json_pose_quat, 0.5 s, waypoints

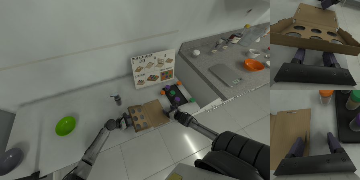R 272 -434 25, 74 -11 -66, -16 -99 -1, 70. L 384 -138 30, -26 -84 -47, -96 29 0, 52. Base. Camera 215 -42 788, 42 -32 -85, -61 -79 0
{"right": {"position": [0.272, -0.434, 0.025], "rotation": [0.029, 0.909, -0.073, 0.409], "gripper": 0.070}, "left": {"position": [0.384, -0.138, 0.030], "rotation": [0.414, 0.512, -0.689, 0.304], "gripper": 0.052}, "base": [0.000, 0.000, 0.000]}

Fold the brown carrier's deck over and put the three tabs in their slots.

{"right": {"position": [0.269, -0.434, 0.015], "rotation": [0.032, 0.911, -0.072, 0.405]}, "left": {"position": [0.363, -0.215, 0.033], "rotation": [0.382, 0.524, -0.708, 0.279]}}
